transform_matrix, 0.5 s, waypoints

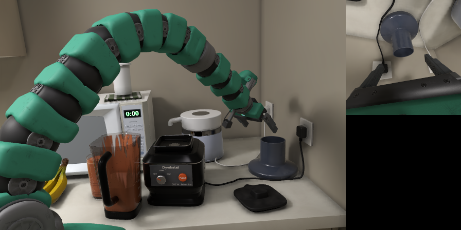R 551 -605 196, 42 -56 -72, 80 60 0, 110. Camera -404 -291 477, 98 -1 -22, -2 -100 -7
matrix: -0.433 0.797 0.422 0.551 0.572 0.604 -0.555 -0.605 -0.697 0.001 -0.717 0.196; gripper: 0.110

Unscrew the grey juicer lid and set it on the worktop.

done
